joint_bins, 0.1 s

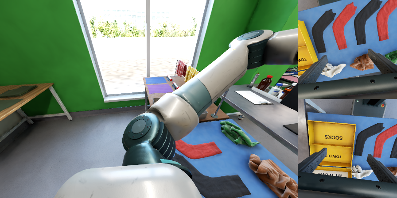R joints 140 55 -107 119 -54 98 -118, 435 -290 463, 0 0 -100, 0 100 0, 128. L joints 117 30 -89 108 -64 96 -101, 512 105 416, 0 0 -100, 0 100 0, 128. Torso joints 737. Base. Head 86 34. Camera 62 88 680, 6 82 -57, 100 -7 0

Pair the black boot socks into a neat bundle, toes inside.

128 128 128 128 128 128 128 255 128 128 128 128 128 128 128 255 128 117 149 130 128 128
